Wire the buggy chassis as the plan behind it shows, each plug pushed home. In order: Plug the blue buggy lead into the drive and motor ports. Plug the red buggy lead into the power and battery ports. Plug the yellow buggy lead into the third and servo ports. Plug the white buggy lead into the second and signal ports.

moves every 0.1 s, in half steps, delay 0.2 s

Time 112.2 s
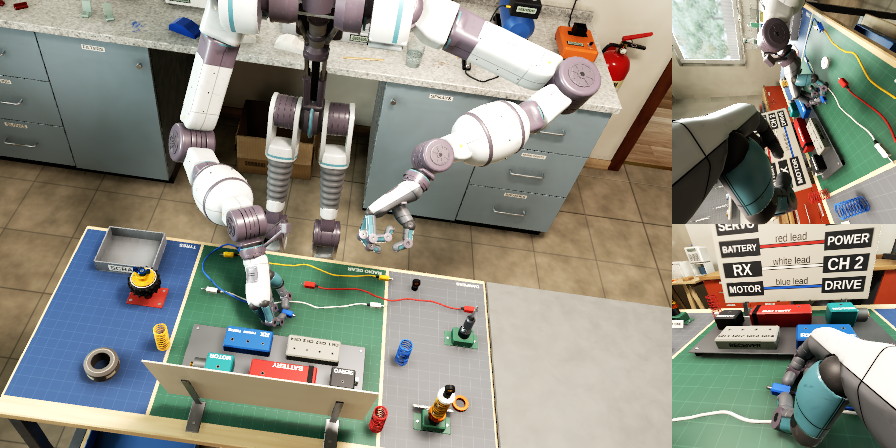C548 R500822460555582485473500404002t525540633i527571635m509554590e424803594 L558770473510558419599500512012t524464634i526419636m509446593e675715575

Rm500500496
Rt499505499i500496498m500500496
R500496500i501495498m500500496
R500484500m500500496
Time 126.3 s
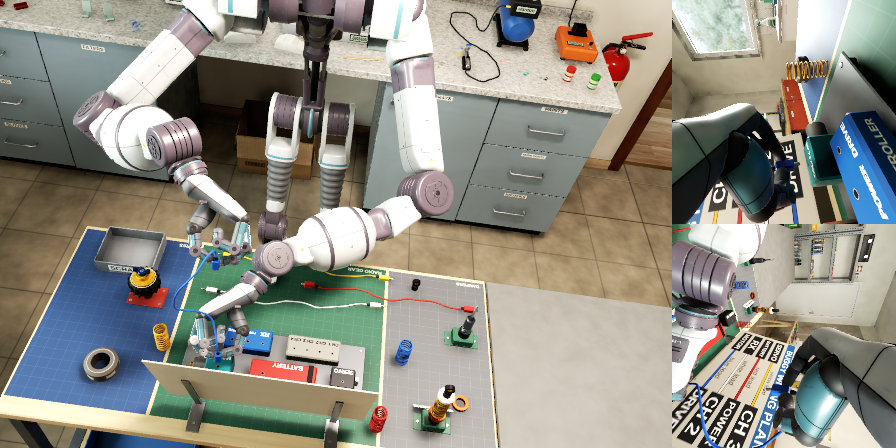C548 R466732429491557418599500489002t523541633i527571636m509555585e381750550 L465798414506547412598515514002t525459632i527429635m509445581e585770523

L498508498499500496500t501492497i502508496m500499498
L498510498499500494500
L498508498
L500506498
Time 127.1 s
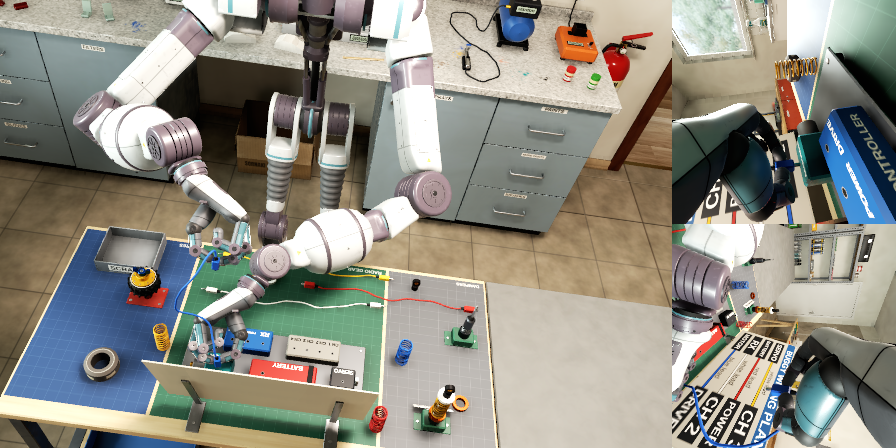C548 R466732429491557418599500489002t523541633i527571636m509555585e381750550 L465801413508545411598511514001t524458633i528429635m509444579e584770522

L500510500
L500510498
hold
hold
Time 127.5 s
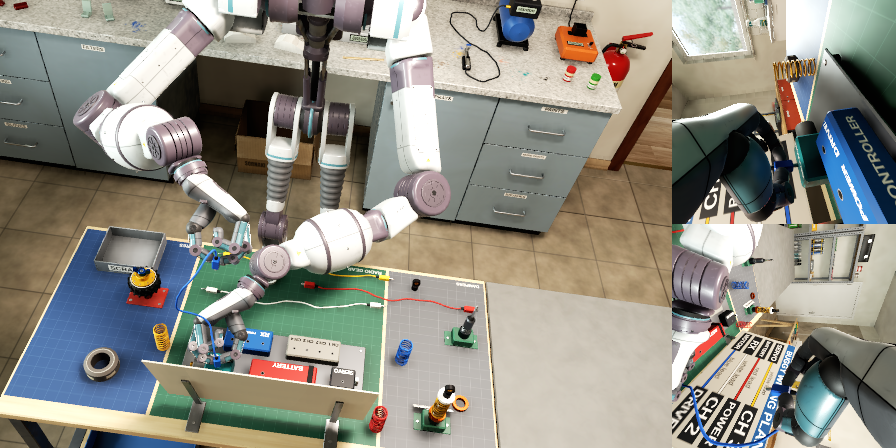C548 R466732429491557418599500489002t523541633i527571636m509555585e381750550 L465802413508545411598511514001t523457633i528429635m509444579e583770523

hold
hold
hold
hold
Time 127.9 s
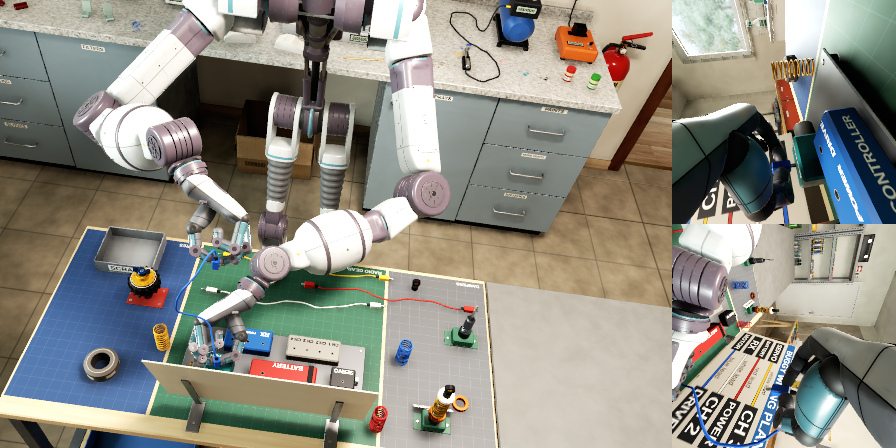C548 R466732429491557418599500489002t523541633i527571636m509555585e381750550 L465803413508546411598511514001t523458633i528429635m509444579e583770523

hold
hold
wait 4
Lt503492497
hold
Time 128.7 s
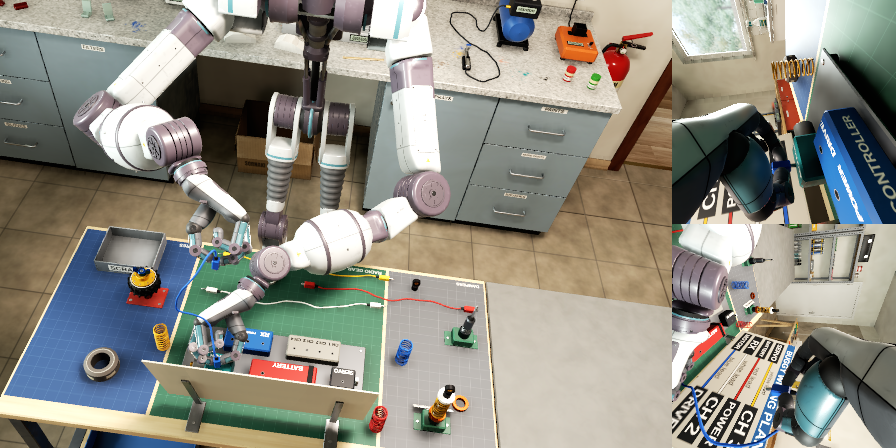C548 R466732429491557418599500489002t523541633i527571636m509555585e381750550 L465803413508546411598511514001t523458633i528429635m509444579e583770523

L500500500
L500498500
L502496500502500502500
L502494500503500507500
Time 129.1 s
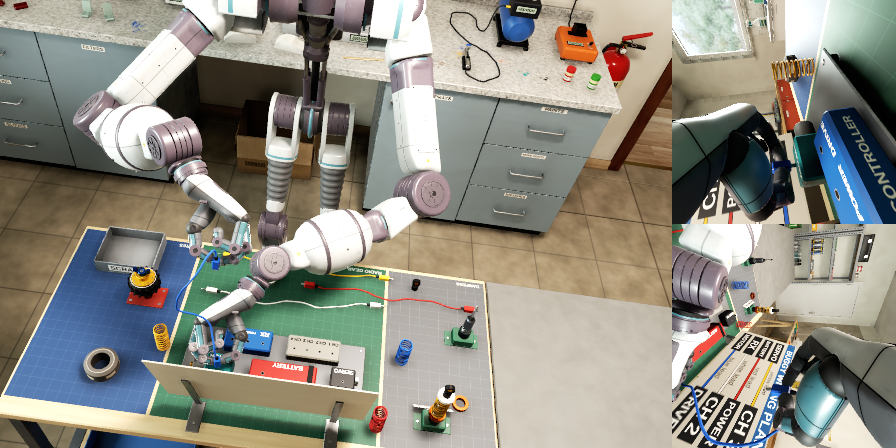C548 R466732429491557418599500489002t523541633i527571636m509555585e381750550 L465802413508546411598511514001t524458633i528429635m509444579e583770523

L502494500503500507500
L502498500501500504500
hold
hold
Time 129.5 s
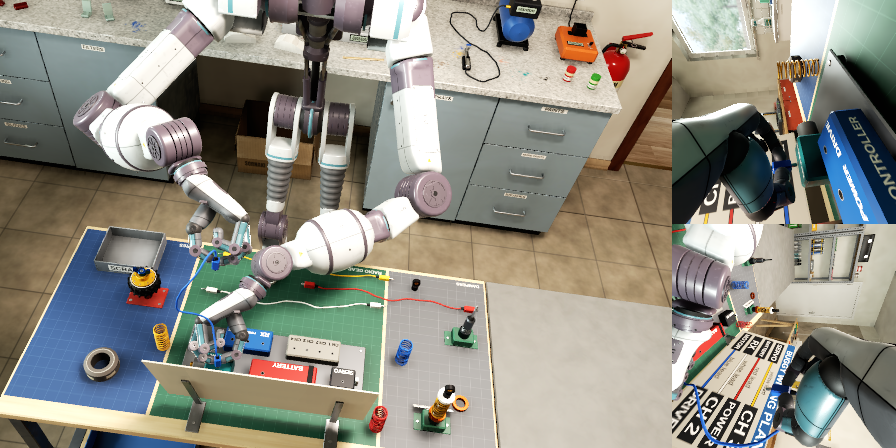C548 R466732429491557418599500489002t523541633i527571636m509555585e381750550 L465801413506547412598514515001t524458633i528429635m509444579e584770523

hold
L498500502500500498500
hold
L498502502500500498500
L498506500
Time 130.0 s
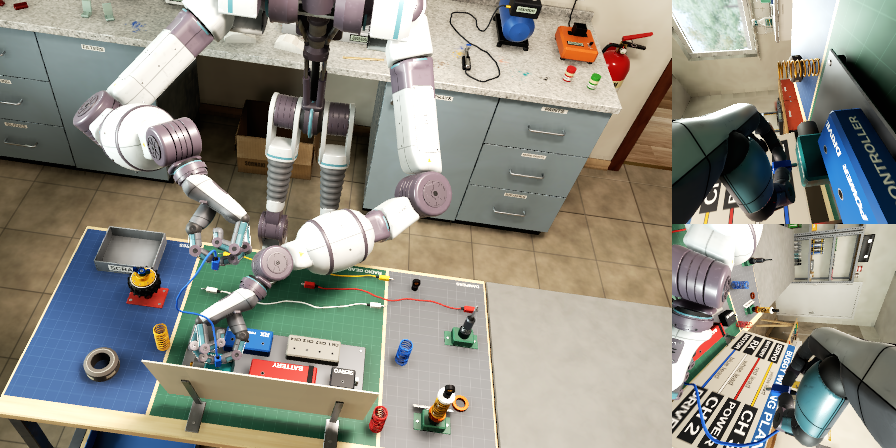C548 R466732429491557418599500489002t523541633i527571636m509555585e381750550 L465802413506547412598514515001t524458633i528429635m509444579e584770523

L498506500
L500506500
L500510500
L500512500
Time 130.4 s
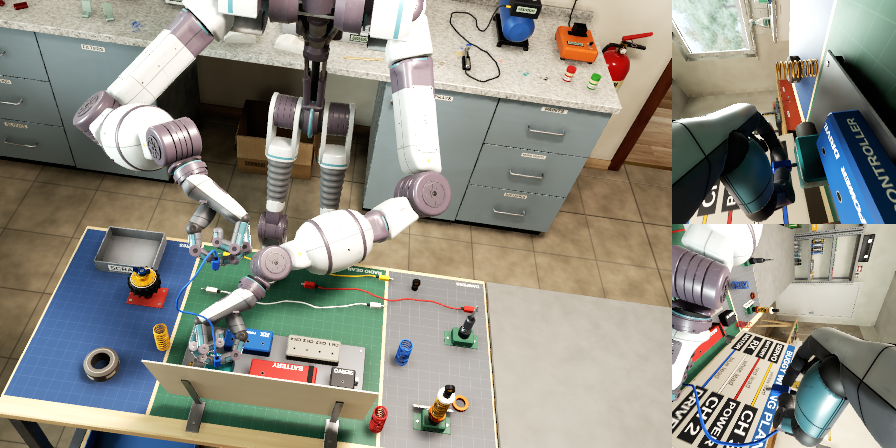C548 R466732429491557418599500489002t523541633i527571636m509555585e381750550 L465802413507547412598513515001t524458633i528429635m509444579e584770523

hold
hold
hold
Lt504492497
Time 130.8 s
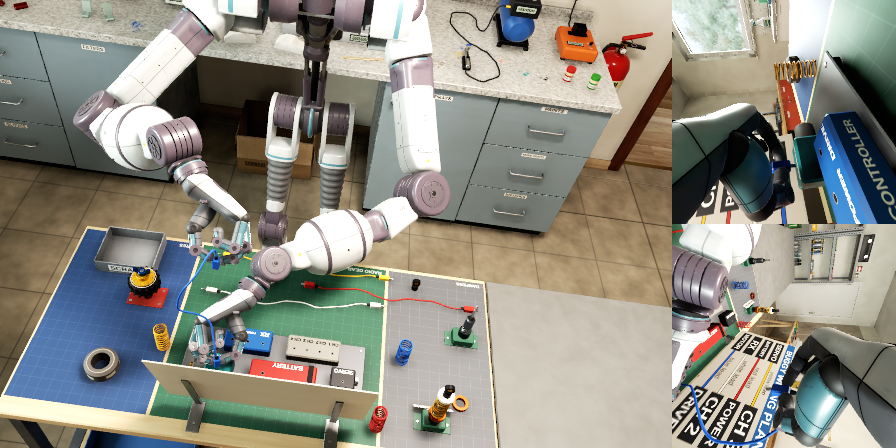C548 R466732429491557418599500489002t523541633i527571636m509555585e381750550 L464803413507547412598513514001t523458633i528429635m509444579e583771523

hold
hold
Lt504490496i501510495
Lt505482492i503517490m500500501
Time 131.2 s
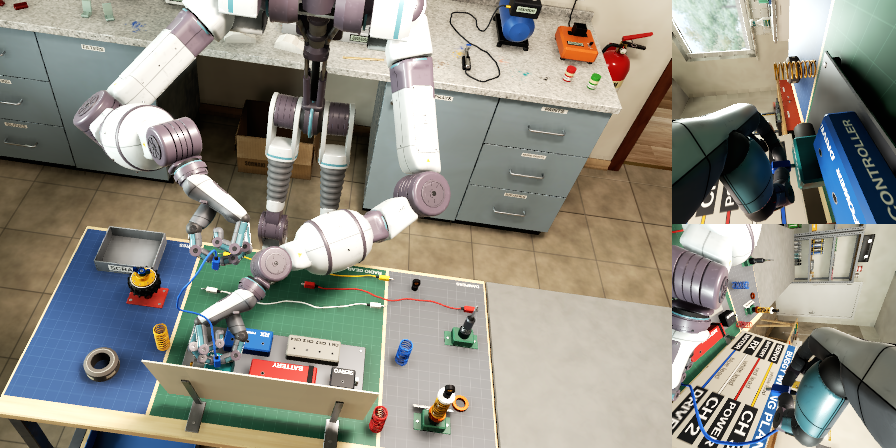C548 R466732429491557418599500489002t523541633i527571636m509555585e381750550 L464803413507547412598513515001t524458633i528429635m509444579e583771523

Lt506476488i504522486
Lt506476487
Li505523485m500500499
Lt506476487
